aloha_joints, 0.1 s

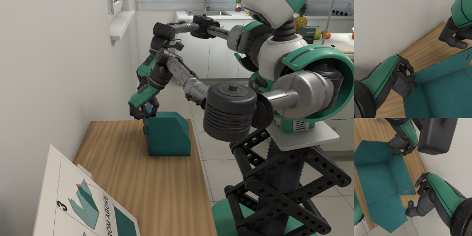R joints 111 54 -90 116 87 -73 28, 478 -116 159, -16 -13 -98, 80 56 -21, 28, tips 16 17 106, 16 77 107, 6 44 78, -10 40 66, -21 39 60. L joints 103 35 -89 111 64 -86 81, 506 39 124, -13 -2 -99, -99 -7 13, 0, tips 17 -38 104, 20 -52 107, 6 -45 63, -10 -43 56, -22 -42 51. Torso joints 192. Base. Camera 453 824 555, -6 -88 -48, -100 6 1
[1.806, 0.603, -1.545, 1.934, 1.118, -1.507, 1.412, 0.00, 0.017, -0.038, 0.104, 0.020, -0.052, 0.107, 0.006, -0.045, 0.063, -0.010, -0.043, 0.056, -0.022, -0.042, 0.051, 1.937, 0.935, -1.570, 2.018, 1.516, -1.271, 0.494, 0.30, 0.016, 0.017, 0.106, 0.016, 0.077, 0.107, 0.006, 0.044, 0.078, -0.010, 0.040, 0.066, -0.021, 0.039, 0.060, 0.192, 0.000, 0.000, 0.000]

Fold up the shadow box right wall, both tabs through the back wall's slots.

[1.796, 0.600, -1.556, 1.932, 1.114, -1.504, 1.416, 0.00, 0.019, -0.049, 0.099, 0.021, -0.041, 0.101, 0.006, -0.045, 0.063, -0.010, -0.043, 0.056, -0.021, -0.041, 0.052, 1.917, 1.014, -1.536, 2.050, 1.556, -1.206, 0.357, 0.29, 0.016, 0.017, 0.107, 0.016, 0.077, 0.107, 0.006, 0.044, 0.075, -0.010, 0.041, 0.066, -0.021, 0.039, 0.060, 0.192, 0.000, 0.000, 0.000]
